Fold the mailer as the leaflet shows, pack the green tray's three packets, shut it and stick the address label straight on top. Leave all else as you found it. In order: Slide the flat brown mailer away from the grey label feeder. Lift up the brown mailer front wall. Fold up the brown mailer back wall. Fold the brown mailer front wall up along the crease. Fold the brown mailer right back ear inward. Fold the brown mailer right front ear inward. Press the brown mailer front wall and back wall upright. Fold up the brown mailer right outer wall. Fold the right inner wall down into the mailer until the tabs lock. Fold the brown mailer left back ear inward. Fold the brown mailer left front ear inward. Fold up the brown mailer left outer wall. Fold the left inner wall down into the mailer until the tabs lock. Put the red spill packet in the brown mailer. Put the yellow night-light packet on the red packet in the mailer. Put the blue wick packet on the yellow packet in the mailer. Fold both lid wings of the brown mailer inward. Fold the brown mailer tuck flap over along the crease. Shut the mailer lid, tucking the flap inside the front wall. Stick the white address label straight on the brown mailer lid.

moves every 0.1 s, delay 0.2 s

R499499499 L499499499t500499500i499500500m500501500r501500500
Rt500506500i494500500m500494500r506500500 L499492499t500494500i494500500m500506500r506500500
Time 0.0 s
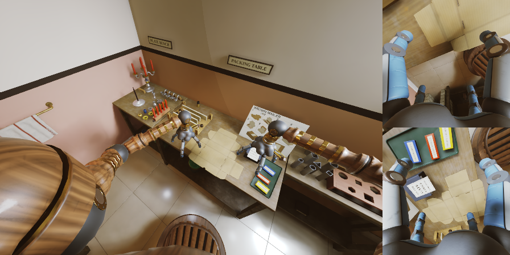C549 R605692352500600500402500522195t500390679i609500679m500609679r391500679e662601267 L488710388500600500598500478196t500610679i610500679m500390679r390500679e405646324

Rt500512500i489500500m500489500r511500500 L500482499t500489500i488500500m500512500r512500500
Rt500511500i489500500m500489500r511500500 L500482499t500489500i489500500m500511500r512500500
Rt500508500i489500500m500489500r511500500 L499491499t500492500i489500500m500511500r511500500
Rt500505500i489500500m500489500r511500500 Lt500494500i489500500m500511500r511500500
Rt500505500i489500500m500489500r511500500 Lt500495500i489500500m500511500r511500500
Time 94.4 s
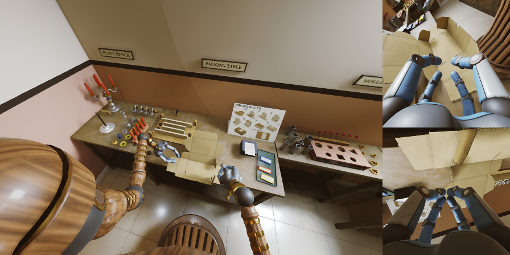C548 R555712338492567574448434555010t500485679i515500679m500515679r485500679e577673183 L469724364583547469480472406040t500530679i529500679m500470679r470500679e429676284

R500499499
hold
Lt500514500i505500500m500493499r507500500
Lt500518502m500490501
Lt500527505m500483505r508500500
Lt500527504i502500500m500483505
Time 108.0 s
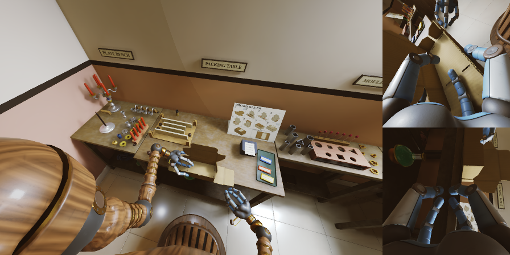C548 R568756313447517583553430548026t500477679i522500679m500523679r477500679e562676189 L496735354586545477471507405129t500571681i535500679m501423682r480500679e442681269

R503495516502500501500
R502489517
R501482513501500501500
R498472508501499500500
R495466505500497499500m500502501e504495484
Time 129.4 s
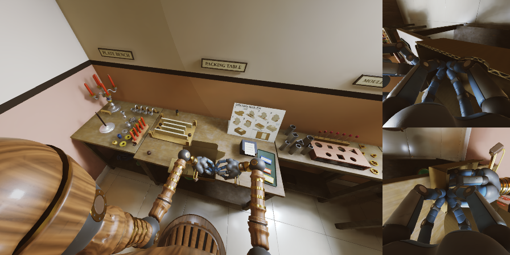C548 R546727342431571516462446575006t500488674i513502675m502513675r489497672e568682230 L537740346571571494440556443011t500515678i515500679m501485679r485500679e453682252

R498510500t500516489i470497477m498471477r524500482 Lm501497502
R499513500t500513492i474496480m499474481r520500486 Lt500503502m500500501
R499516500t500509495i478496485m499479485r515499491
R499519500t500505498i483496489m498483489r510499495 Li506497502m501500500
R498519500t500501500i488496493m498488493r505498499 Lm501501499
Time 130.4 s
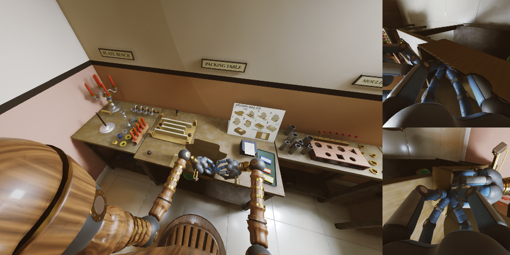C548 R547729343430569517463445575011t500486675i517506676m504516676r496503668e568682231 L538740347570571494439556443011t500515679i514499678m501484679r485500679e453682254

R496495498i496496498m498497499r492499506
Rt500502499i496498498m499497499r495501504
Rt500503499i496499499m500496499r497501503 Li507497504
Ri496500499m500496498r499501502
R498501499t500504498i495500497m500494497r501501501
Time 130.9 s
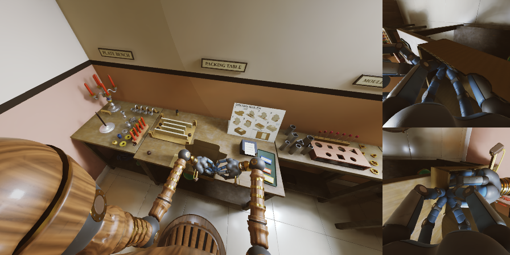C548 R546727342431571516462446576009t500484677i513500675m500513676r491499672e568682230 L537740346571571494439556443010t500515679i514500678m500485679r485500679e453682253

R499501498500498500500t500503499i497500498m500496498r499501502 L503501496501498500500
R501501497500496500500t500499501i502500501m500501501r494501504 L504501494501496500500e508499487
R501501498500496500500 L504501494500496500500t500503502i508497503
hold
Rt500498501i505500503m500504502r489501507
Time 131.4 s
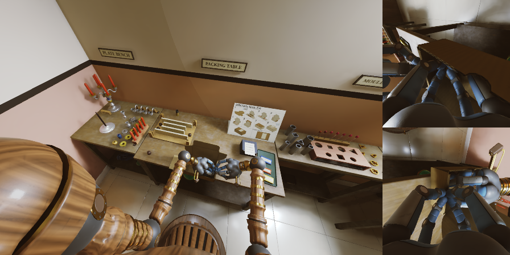C548 R547727342431571513459446574010t500484677i513500676m500514677r491499673e568682232 L538740346571570497442556441010t500515679i514500679m500485679r485500679e455682249

R499499499i504500503r487501508 L499499499
Rt500499501r485501509 Li509498504
R499501500r485501509 L500500499
Rr484501508 Lt500503501
Rr484501508
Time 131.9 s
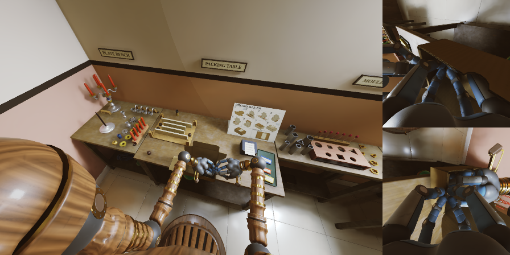C548 R548726342431571513459446574016t500482679i518500679m500517679r488500676e567682233 L538740346571570497442556441011t500515680i515499679m500485679r485500679e455682249

Rr483501507
R496504500r482501508 L502501498t500503501
R493507501r481501508 L504501498
R494508500499499500500r480500509 L505502496500499500500i507499504
R496507498499496500500r478500510 L506502494500497500500t500502501
Rr476498510 L506501494500497500500t500502501i510497505
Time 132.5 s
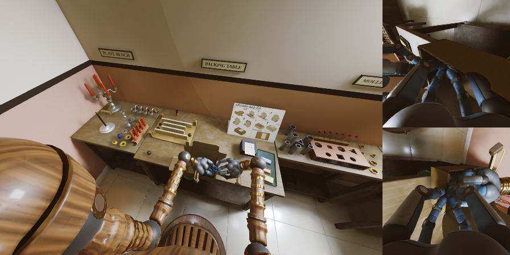C548 R548727342431571513459446574016t500482679i518500679m500518679r488502675e567682233 L538740346571570498443556441011t500516679i512501678m499486679r485500679e455682249

Rr475496511 L505501495i512497506
Rr474495511 Li513496506m502498501
Rr473494512 Lt500502501i514496506
Rr472494512 Li515496507m503497501
R496504499r471493512 L502500498500502502500i516496507
R498503499499499500500r469492512 L497497502501506504500i517495507
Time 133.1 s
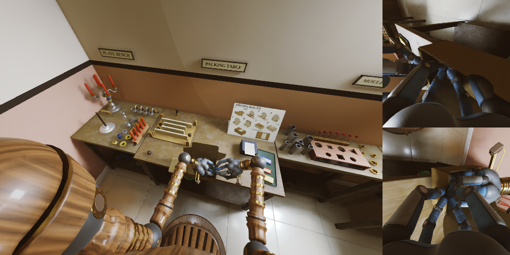C548 R548727342430571511457446572016t500482679i518500679m500518679r488503676e567682234 L539740345571570500444556439009t500515679i511501677m499487678r485500679e456681247

R500502499r469492512 L492489504502507506500t500501501m503497501
R501500499r484496505 L488477504503504509500i512497504m500499501
R502496498r514503495 L488469502503501511500t500498499i500501500m499501500
Rr522504492 L488466501503500512500i490503496
Rr519503493 L491475500502500510500i488503495
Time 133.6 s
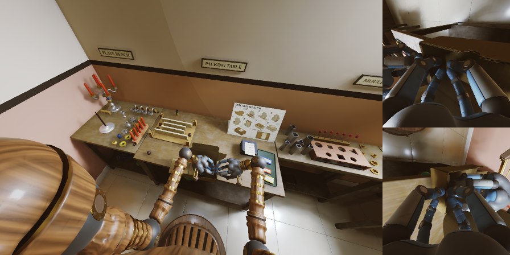C549 R548727341430571510456447573016t500482679i518500679m500518679r463496686e567682234 L534732346561579497433550445013t500516680i527497684m501484679r485500679e454682250

L496489500
Rr504501498
R499500500
hold
hold
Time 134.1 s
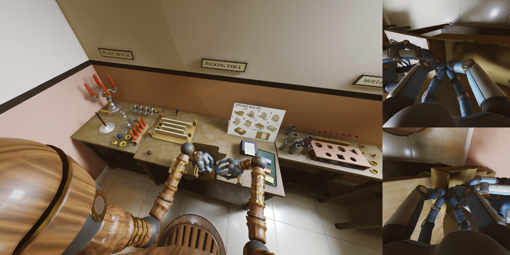C549 R548727341430571510456447573016t500482679i518500679m500518679r482500679e567682234 L531726347554584499429544446011t500515679i516500679m501485679r485500679e453682252

hold
R499499499
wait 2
R497493501501501498500t500497500i503500500m500503500r497500500 L477496503500500499500
R496487502501503496500t500491500i509500500m500509500r491500500 L455493507
R495485502501504495500t500489500i512500500m500512500r489500500 L446492508500499498500
R494485503501504494500i509500500 L446492508499499498500
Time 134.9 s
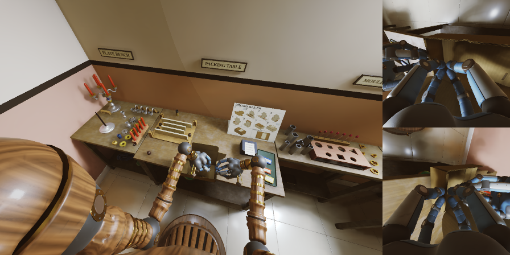C548 R548724341433573512456448573023t500478679i521500679m500521678r479500679e567682233 L522725348554584499429545446011t500515679i515500679m501485679r485500679e453682250

R492486504500504493500 L446492508499500498500
R488488505500504493500 L447493509
R482493506499502492500 L447497512499500498500
R476499506498501491500 L447502515498500496500
R474502506498501492500 L450509519498500495500
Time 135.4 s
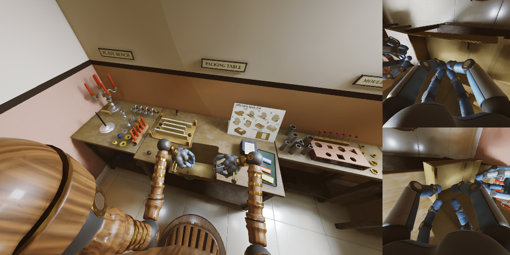C548 R542718344444581516455453576040t500471679i529500679m500530679r471500679e567682232 L493721353558581499432548445011t500515679i515500679m501485679r485500679e452682251

R474503505498501492500 L454514524497499494500
R475503505497501492500 L459518527496499493500
R475504505497500492500 L466520530495500492500
R478509504498500493500 L481518533493502493500
R481513503498500494500 L497515535491503494500e467485556
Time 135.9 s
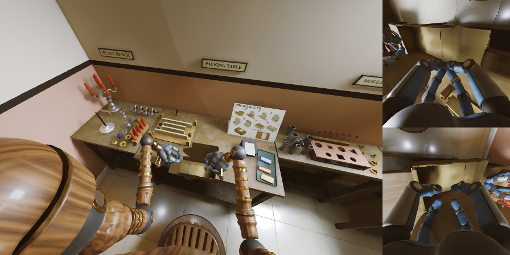C548 R529720347458590513449465579040t500471679i530500679m500530679r471500679e562681237 L470730366569572494439553441011t500515679i515500679m501485679r485500679e441681268

R488517502499500496500 L507512533490503495500e471481557
R495520500 L509511530490503496500e480478556
R499522498 L513509526491503496500
R500524498500501500500 L520507517493502497500
R501526499 L528507506496501499500
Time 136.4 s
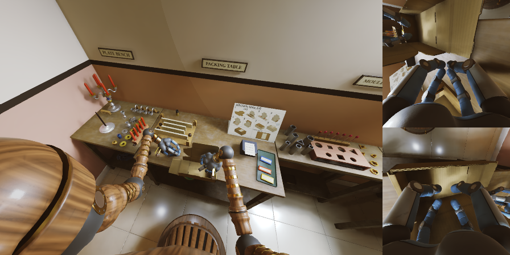C549 R523731348464593511447470579040t500471679i530500679m500530679r471500679e561681238 L472737383576561476441548435011t500515679i515500679m501485679r485500679e427670298

R500522499 L533506497
R499517499 L532504492500500500500
R498514499 L520502493
R498515500t500496502 L507500497
R498515500t500494503
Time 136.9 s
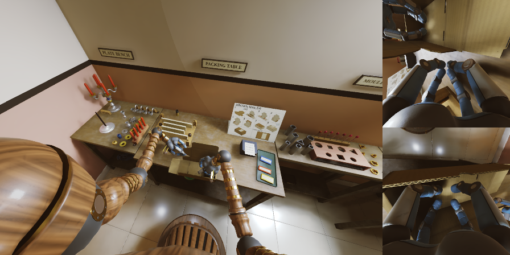C548 R523741349464593511448470580035t500475676i530500679m500530679r472501678e561681238 L486740384576559472440546434011t500515679i515500679m501485679r485500679e431669304

Rt500491505r497496502
Rt500488507r495495503
Rt500486508r494494504
Rt500484508r493493504
Rt500483508r492493504
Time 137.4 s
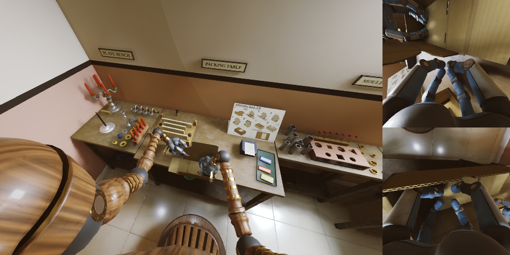C548 R523742349465593511448471580032t500478674i530500679m500530679r474503677e561681239 L486740384576559472440546434011t500515679i515500679m501485679r485500679e431668304

Rt500481509r491493504
Rt500480509r490492505 Le505502499
Rt500479510r489492505 Le510502499
Rt500478510
Rt500477510r488493505 Le510501500
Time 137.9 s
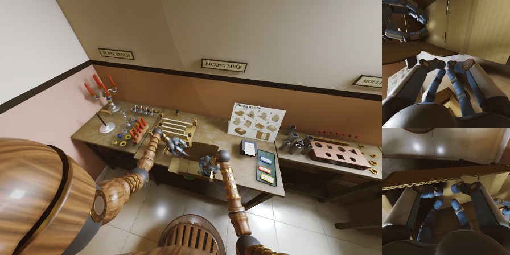C548 R523741350465593511447471580034t500476676i530500679m500530679r474501677e561681239 L486739384576558472441546434011t500515679i515500679m501485679r485500679e434669304

Rt500476509r487494505 Le513501500
Rt500475509
Rt500475509r486495505 Le510500501
Rt500474509
Rr485496505 Le511500501
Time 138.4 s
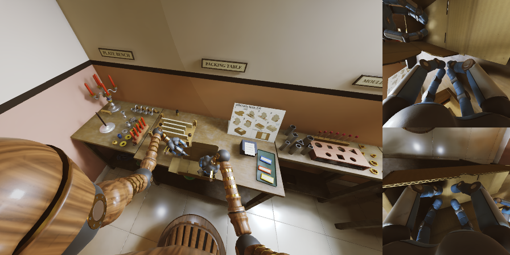C548 R522741350465593511447471580036t500475677i530500679m500530679r473499678e560681239 L486739384576558472441546434011t500515679i515500679m501485679r485500679e439669304

Rt500474509 Le512499501
Rt500474509r485497505 L499500495502499500500
Rr484497505 L491501485507497498500
Rt500473509 L485501475511495496500
Rr483498505 L488500472513493496500
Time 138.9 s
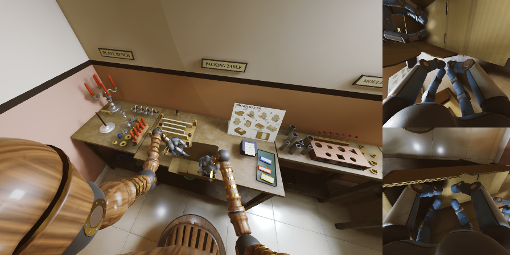C548 R522741350465593511447471580037t500474677i530500679m500530679r473498678e560681239 L484740382577559477442550435011t500515679i515499679m501485679r485500679e442673298

L493499474515493498500i500501500
Rr483499505 L498499478515493500500
Rt500472509r483499506 L503498481515492500500
L505499483515492501500i501502501
Rr483500506 L506499483515493502500
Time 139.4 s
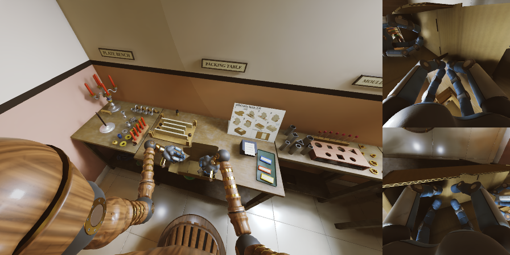C548 R522741350465593511447471580037t500474677i530500679m500530679r471498678e560681240 L481739370580561504451567445010t500515679i514499678m501485679r485500679e444681266

L509498484515493504500
Rr483501506 L512499484514492505500
Rt500472510r482501507 L515499484514492506500
L519500485513493509500i502500500
Rt500471510r482502507 L524500488510493511500i502499500e498493460
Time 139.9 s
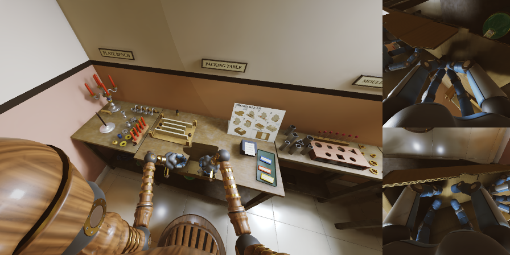C548 R522741351465593511447471580037t500474677i530500679m500530679r471498678e560681240 L486739363571563531451576458010t500515679i514501679m500485679r485500679e447681239

Rt500471509 L527500491508494513500
L529500495506495514500i501499501
Rr481503506 L529499501504495514500
L528499506503495513500i499500500
Rr481504507
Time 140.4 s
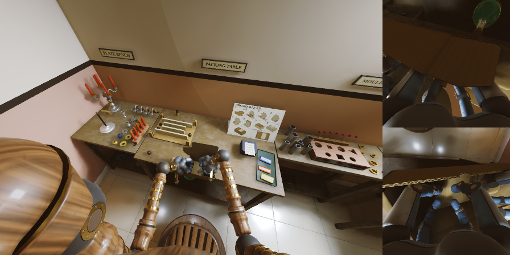C548 R522740351465593512448470580037t500473677i530500679m500530679r471498678e560681240 L499739360550573546437568462009t500515679i516500679m500486679r485500679e447679226

R501516496500499501500 L491500497499501495500m500498501
L471501493498504486500
L465501499496506483500
Rt500471509 L464498506494506485500m499499500
Rr481504506 L463492507492506490500m499500500
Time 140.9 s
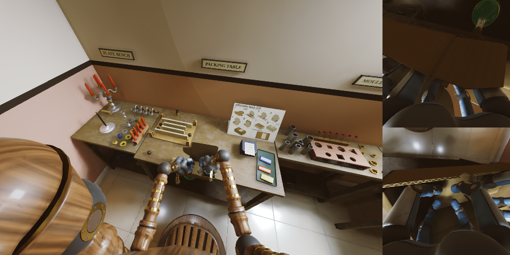C548 R522740351465593512447470579037t500473677i530500679m500530679r470499679e560681240 L493739360558569544443573462011t500515679i515499679m500485679r485500679e446679226

Rt500470509 L461488503491505496500
Rr481504506 L459488494492503502500m500501500
Rr481504506 L460490484493502506500
L464493476495501507500
Rr482503506 L471497469498500506500
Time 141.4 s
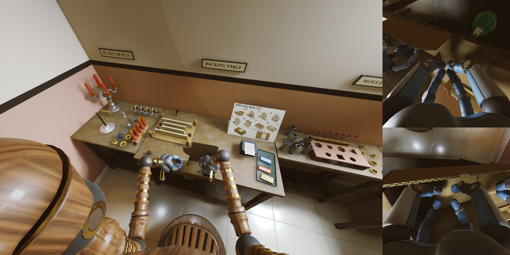C548 R522740350465593512447470579037t500473677i530500679m500530679r470501679e561681240 L472734357564570530444570456010t500515679i515500679m500485679r485500679e445680233

L484503462500499505500
L494507459501499504500e495487455
Rr483502506 L498508457501499504500e492484452
L499507464501499503500
L499504481
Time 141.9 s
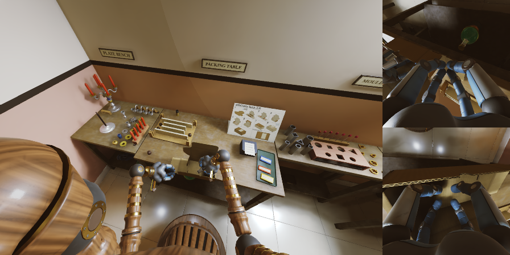C548 R522740351465593512447470579037t500473677i530500679m500530679r469501679e560681240 L464735336557576531439564454010t500515679i515500679m500485679r485500679e443675213

Rt500470508r483501506
L501500501
hold
Rr484502506
Rr484502506
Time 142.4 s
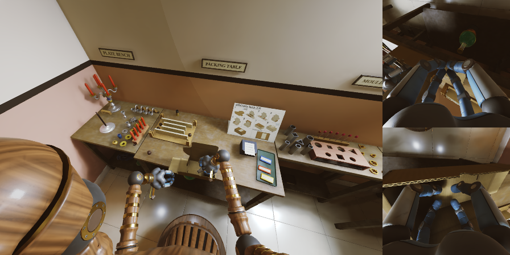C548 R522740351465593512447470579039t500472677i530500679m500530679r469500679e561681240 L463736331556577531438564454010t500515679i515500679m500486679r485500679e443672208

L501501501
Rt500472509
hold
L501500500
hold
Rr485502506 L502500500
Rt500473509 L512502501
L524505502
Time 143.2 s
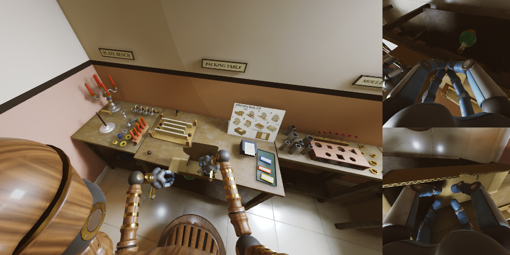C548 R522740351465593512447469579038t500472677i530500679m500530679r469500679e561681240 L464737332556577531438564454010t500515679i515500679m500486679r485500679e443672208

L529506505499501501500
L528506510497501501500
L520503520492502501500
L510499529488504501500
Rt500473509r486501505 L510495532486505503500m500499500
